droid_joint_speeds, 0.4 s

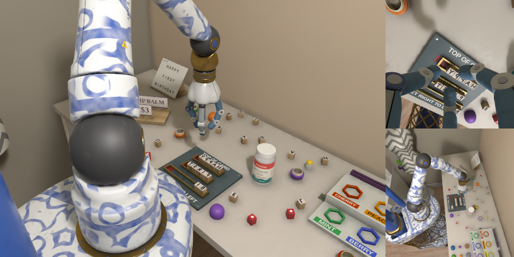R joints -34 36 -39 114 33 41 80, 476 18 845, -1 -1 -100, -25 -97 1, 27, tips 0 -22 147, 19 11 147, -19 11 147. Torso joints 507. Base. Camera -235 -273 1361, 75 34 -56, 42 -91 0

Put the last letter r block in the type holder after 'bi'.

[0.38, 0.62, 0.25, -1.05, -0.04, 0.35, -0.26, 0.81, 0.000, 0.000, 0.000, 0.000, 0.000, 0.000, 0.000, 0.000, 0.000, 0.000, 0.000, 0.000, 0.000]
